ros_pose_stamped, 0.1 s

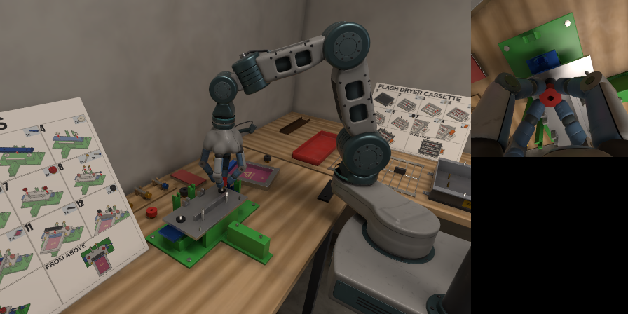R 517 88 117, 0 0 -100, -41 91 0, 25, tips 0 -20 157, 22 0 157, 0 23 157, -22 0 157. Base. Camera 78 683 551, 50 -75 -44, -82 -57 5
pose: {position: {x: 0.5171, y: 0.0885, z: 0.1168}, orientation: {x: 0.208, y: -0.978, z: 0.002, w: 0.003}}
gripper: {position: 0.0246}
thumb: {thumb_x: 0.0000, thumb_y: -0.0202, thumb_z: 0.1574}
index: {index_x: 0.0222, index_y: 0.0000, index_z: 0.1573}
middle: {middle_x: 0.0000, middle_y: 0.0234, middle_z: 0.1573}
ring: {ring_x: -0.0217, ring_y: 0.0000, ring_z: 0.1570}
base: {forward: 0.0000, left: 0.0000, turn_left: 0.000}

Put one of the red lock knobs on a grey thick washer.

pose: {position: {x: 0.5171, y: 0.0883, z: 0.1172}, orientation: {x: 0.208, y: -0.978, z: 0.002, w: 0.002}}
gripper: {position: 0.0101}
thumb: {thumb_x: 0.0000, thumb_y: -0.0073, thumb_z: 0.1516}
index: {index_x: 0.0042, index_y: 0.0010, index_z: 0.1483}
middle: {middle_x: 0.0000, middle_y: 0.0045, middle_z: 0.1486}
ring: {ring_x: -0.0048, ring_y: 0.0000, ring_z: 0.1486}
